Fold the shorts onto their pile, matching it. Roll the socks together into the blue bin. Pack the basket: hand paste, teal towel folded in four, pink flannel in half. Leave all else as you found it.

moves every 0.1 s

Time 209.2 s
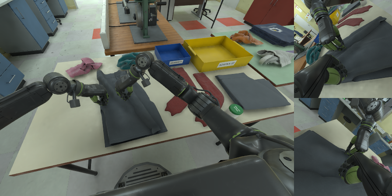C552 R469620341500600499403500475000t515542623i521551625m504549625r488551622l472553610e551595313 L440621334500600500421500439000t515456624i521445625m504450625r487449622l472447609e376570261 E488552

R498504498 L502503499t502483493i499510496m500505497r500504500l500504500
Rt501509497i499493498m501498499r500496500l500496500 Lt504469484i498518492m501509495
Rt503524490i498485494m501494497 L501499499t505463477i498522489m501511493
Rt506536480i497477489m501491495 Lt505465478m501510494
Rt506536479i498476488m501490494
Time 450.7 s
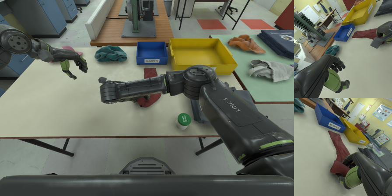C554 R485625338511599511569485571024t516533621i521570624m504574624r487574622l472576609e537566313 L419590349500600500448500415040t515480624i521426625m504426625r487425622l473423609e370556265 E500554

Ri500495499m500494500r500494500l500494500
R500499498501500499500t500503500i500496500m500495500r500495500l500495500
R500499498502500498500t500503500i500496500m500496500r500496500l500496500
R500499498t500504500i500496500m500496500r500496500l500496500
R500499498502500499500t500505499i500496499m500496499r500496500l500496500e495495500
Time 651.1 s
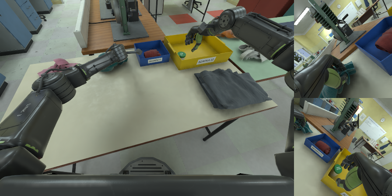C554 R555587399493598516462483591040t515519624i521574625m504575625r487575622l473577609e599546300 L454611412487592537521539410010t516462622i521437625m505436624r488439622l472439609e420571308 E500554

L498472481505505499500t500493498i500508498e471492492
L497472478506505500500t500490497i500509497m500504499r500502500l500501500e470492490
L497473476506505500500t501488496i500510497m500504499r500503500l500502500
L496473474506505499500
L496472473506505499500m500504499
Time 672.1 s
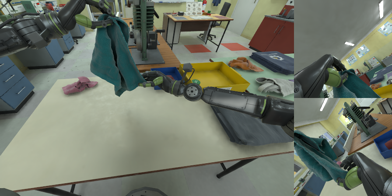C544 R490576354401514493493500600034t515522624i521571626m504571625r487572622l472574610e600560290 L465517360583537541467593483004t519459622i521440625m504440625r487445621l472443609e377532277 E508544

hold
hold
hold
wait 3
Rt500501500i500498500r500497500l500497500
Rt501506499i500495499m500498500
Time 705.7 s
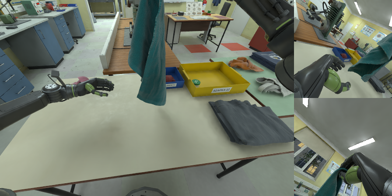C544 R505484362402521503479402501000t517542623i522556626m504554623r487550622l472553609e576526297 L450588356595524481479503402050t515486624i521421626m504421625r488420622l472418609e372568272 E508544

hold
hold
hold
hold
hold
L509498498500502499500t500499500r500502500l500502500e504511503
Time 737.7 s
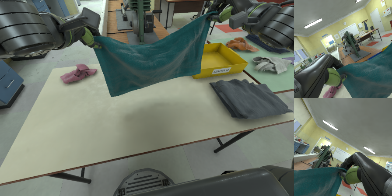C550 R553533370474561574494422562000t516542623i522556626m504554623r488550622l472552609e624546274 L455545345514585551513550414000t516457622i521442626m504443625r488447622l472446609e381533272 E490550

R512519489488500497500 L501506493500499501500
R512519490488499498500 L500506493500499502500
R511518490488498498500 L500505493
R509517489488498498500 L500505493500499501500
R509517488489498498500 L500505493499499501500
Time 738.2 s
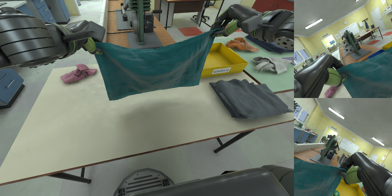C550 R559544365475577558490438578000t516542623i522556626m504554623r488550622l472552609e626548268 L456548342511585551514550414000t516457622i521442625m504443625r488447622l472446609e381534272 E490550

R508517489490498498500 L500505493
R507516490491499499500 L500504493500500501500e500497499
R505513491491499499500 L500504494500499501500
R503507494 L500501496500499501500
hold
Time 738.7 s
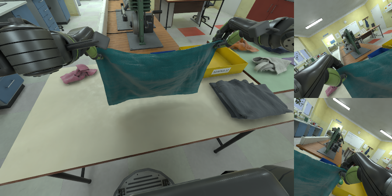C550 R563552360475585547487449585000t516542623i522556626m504554623r487550622l472552609e627550264 L456551340509586551514550414000t516457622i521442625m504443625r488447622l472446609e381533273 E490550

R499499498
hold
hold
hold
L498499499
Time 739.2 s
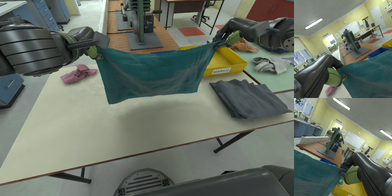C550 R563552360475585547487449585000t516542623i522556626m504554623r488550622l472552609e627550264 L456551340509586551513550414000t516457622i521442625m504443625r488447622l472446609e381533273 E490550

hold
hold
hold
hold
hold
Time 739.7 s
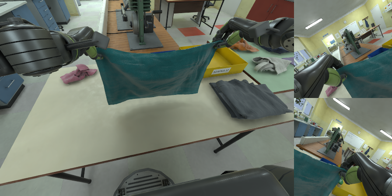C550 R563552360475585547487449585000t516542623i522556626m504554623r488550622l472552609e627550264 L456551340509586551513550414000t516457622i521442625m504443625r488447622l472446609e381533272 E490550

hold
hold
hold
hold
hold
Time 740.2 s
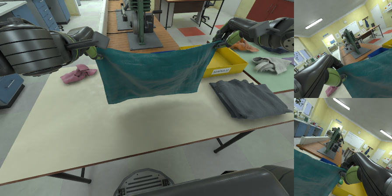C550 R563552360475585547487449585000t516542623i522556626m504554623r487550622l472552609e627550264 L456551340509586551514549414000t516457622i521442625m504443625r488447622l472446609e381533272 E490550

hold
hold
hold
hold
hold
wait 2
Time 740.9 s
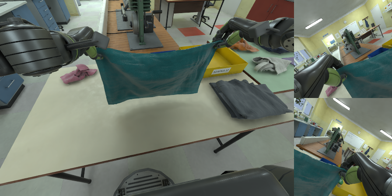C550 R563552360475585547487449585000t516542623i522556626m504554623r487550622l472552609e627550264 L456551340509586551514550414000t516457622i521442625m504443625r488447622l472446609e381533272 E490550

hold
R500508501498500499500 L498507501499500500500
R501517504496499499500 L497516502498500499500
R501521507496499499500 L496521504497500499500
R500519508496499500500 L496521506496501499500
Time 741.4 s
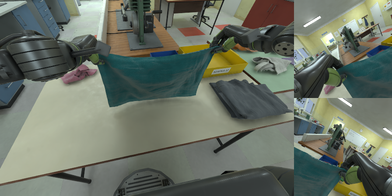C550 R563560363476587542485454588000t516542623i522556626m504554623r488550622l472552609e627550265 L455558342510587548514546412000t516457622i521442625m504443625r488447622l472446609e381536273 E490550

R499520509496499500500 L496521508496501499500
R498519511496499499500 L496520510496500499500
R497519514496500499500 L496520514496500499500e502508504
R496519517496500499500 L496519518497500500500e503506505
R495519521496500499500 L495519521497500500500
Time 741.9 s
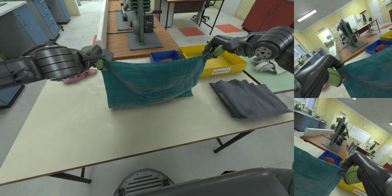C550 R562571370477591534484461591000t516542623i522556626m504554623r488550622l472552609e625549271 L453570350511590541514540409000t516457622i521442625m504443625r488447622l472446609e381542274 E490550

R495518523497500500500 L495519522496500499500
R494517523497500500500 L495519523496500499500
R495517523496500499500e489496523 L495518523497500499500
R495517523497500499500e488495523 L495517522497500500500
R495516522498501499500 L495518522498500500500
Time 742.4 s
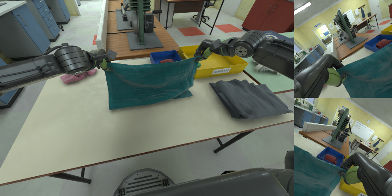C550 R560582383478593528483468593000t516542623i522556626m504554623r488550622l472552609e620547283 L451580362512593534514533406000t516457622i521442625m504443625r488447622l472446609e384546278 E490550

R495517522498501500500 L495518522498500499500
R495516523498500500500 L495517523498500499500
R494515523498500499500 L494516523498500500500e509504509
R494515523 L495516522498500500500
R495514523499500500500 L495514522499499500500
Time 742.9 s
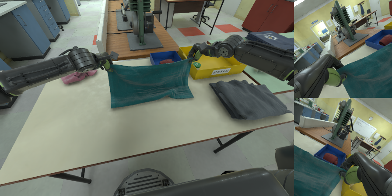C550 R557593396478595524483472594000t516542623i522556626m504554623r488550622l472552609e612548295 L449591375513594530514528405000t516458622i521442625m504443625r488447622l472446609e389551283 E490550

R496514522499500500500 L495515521499499500500
R495513521 L495513522
R495512521 L495513521
R496511520 L495512520
R496509519 L495510519
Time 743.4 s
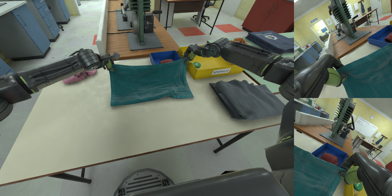C550 R555600408478595523483473595000t516542623i522556626m504554623r487550622l472552609e603552304 L446598388513595529515528405000t516458622i521442625m504443625r488447622l472446609e395556288 E490550

R496509518 L496509518
R496508516 L497508515
R497504509 L497504509
hold
hold
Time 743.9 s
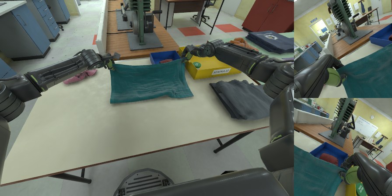C550 R554604414478595524483472595000t516542623i522556626m504554623r488550622l472552609e596554309 L445602393513595530515528405000t516458622i521442625m504443625r488447622l472446609e400558291 E490550

R500497498
R499498499
hold
hold
hold
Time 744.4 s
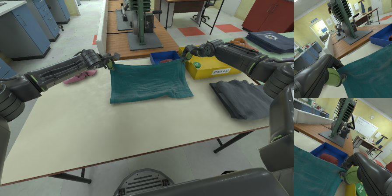C550 R554603414479595524483472595000t516542623i522556626m504554623r488550622l472552609e596554309 L445601393513595530515528405000t516458622i521442625m504443625r488447622l472446609e399558291 E490550

hold
hold
hold
R499497502 L499498502
R498496506 L498497506e506496504
R497496508501500500500e490500507 L498496508501500500500
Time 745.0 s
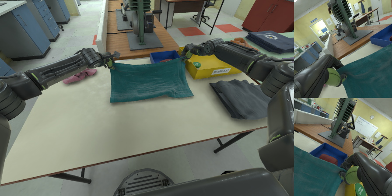C550 R554602416478595524483472595000t516542623i522556626m504554623r487550622l472552609e595554310 L445600395513594530515528405000t516458622i521442625m504443625r488447622l472446609e400556292 E490550

R497495508 L497496508
R498493509502501501500 L497496508502500500500
R497495508 L497496508
R497496508501500500500 L498497507
R498496507501500500500 L498496506501500501500
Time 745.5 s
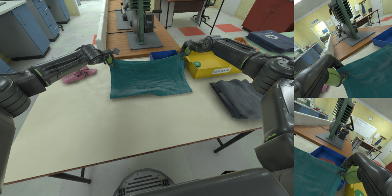C550 R552600421478594526484470594000t516542623i522556626m504554623r487550622l472552609e590554313 L444598400513594532515530406000t516458622i521442625m504443625r488447622l472446609e404556294 E490550

L498497503
R499497499
hold
hold
hold
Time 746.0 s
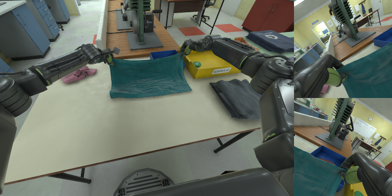C550 R552599422478594526484470594000t516542623i522556626m504554623r487550622l472552609e589554314 L444598401512594532515531406000t516458622i521442625m504443625r488447622l472446609e404556294 E490550

hold
hold
hold
R500498492502500500500 L501499492502500500500
R501499485504500500500 L502499485504500500500
R502499480505500500500 L501499481504500500500
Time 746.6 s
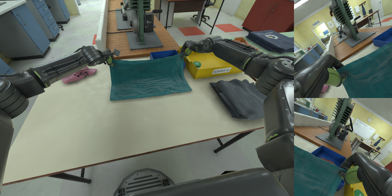C550 R553600419478593529484467593000t516542623i522556626m504554623r488550622l472552609e593553311 L444598398512593535515533407000t516457622i521442625m504443625r488447622l472446609e401556292 E490550

R502498479505500501500 L502499480504501500500
R502499479504500501500 L502500479505500500500e485503489
R502501478504500501500 L502501479505500500500
R501502477505499501500 L502501478505500500500
R502503477506499501500 L502502477505500501500
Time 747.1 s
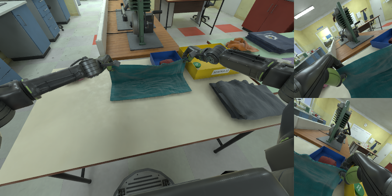C550 R554601409476590537484459590000t516542623i522556626m504554623r487550622l472552609e604554302 L446600388511589543514542410000t516457622i521442625m504443625r488447622l472446609e393560286 E490550

R503503476507500501500 L503502476506500501500
R503504476507500501500 L503504476507500501500
R503505477506500501500 L502506477507500501500
R503506477507500501500 L502507478507501501500e491512489
R503508478507500501500 L503508478507501501500e492513489
